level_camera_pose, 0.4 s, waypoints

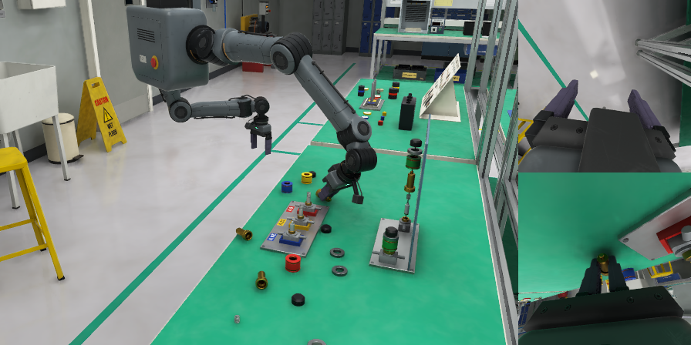R 212 644 1360, -36 77 52, -82 0 -57, 18. L 11 763 2108, 0 100 0, 62 0 -78, 94. Base. Camera 1468, 0 39 92, 100 0 0
R553661590464577552418500443018 L503691777500600500562500422094 B500500500

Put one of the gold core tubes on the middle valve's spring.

R551644587484596523418500443000
